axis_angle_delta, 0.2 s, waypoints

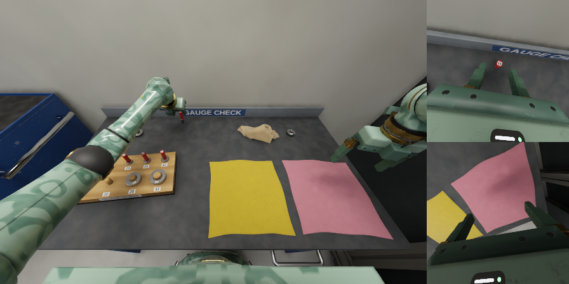R 379 -432 980, -1 -1 -100, -26 -97 1, 110. L 709 169 913, 55 -6 -83, -10 -99 0, 49. Base. Head 0 50. Camera 152 0 1346, 64 0 -77, 0 -100 0

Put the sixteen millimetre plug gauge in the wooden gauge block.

left position: 0.2 0.0 -0.5; rotation: 0.01 -1.00 0.00 0.5; gripper: 4.6
base: 0.0 0.0 0.0
head: -0.1 0.0
